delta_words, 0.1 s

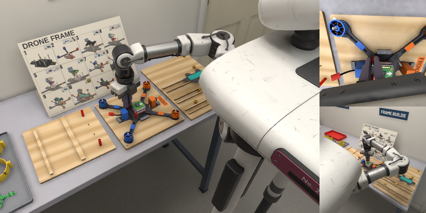R -112 750 778, 1 100 0, 65 0 76, 9. Base. Camera 800, 2 70 71, 100 -2 0

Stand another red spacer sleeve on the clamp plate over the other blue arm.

R down 2 tipaway 0 open 15
